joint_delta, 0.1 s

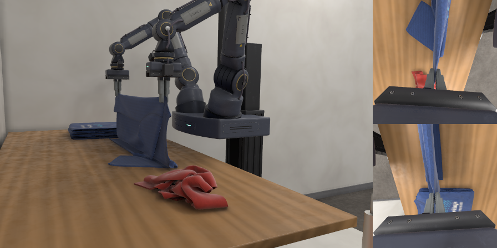R joints 13 11 1 109 -23 58 -89, 390 -327 1040, 0 0 -100, 100 -1 0, 3. L joints 18 12 13 110 -27 59 -82, 395 299 1040, 0 0 -100, -100 1 0, 4. Torso joints 569. Base. Camera 809 1300 1086, -44 -89 -12, -90 45 1

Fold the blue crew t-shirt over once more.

R500499500500500501500497 L501499500499501502498497 B500500500
